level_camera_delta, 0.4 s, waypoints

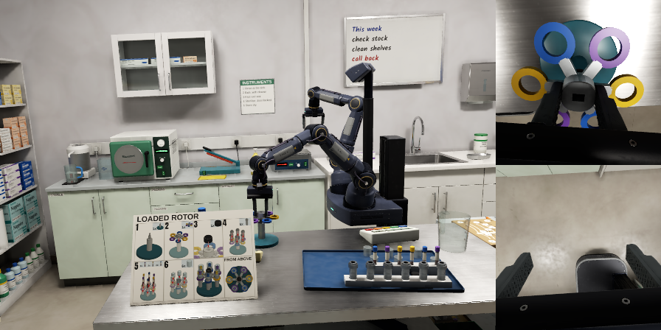R 410 267 2613, -1 96 28, 100 0 7, 110. L 33 553 1719, 0 100 0, -99 0 12, 37. Base. Camera 690, -1 19 98, 100 4 0

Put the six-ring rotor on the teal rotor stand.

R500500500 L500510500500500500463 B500500500
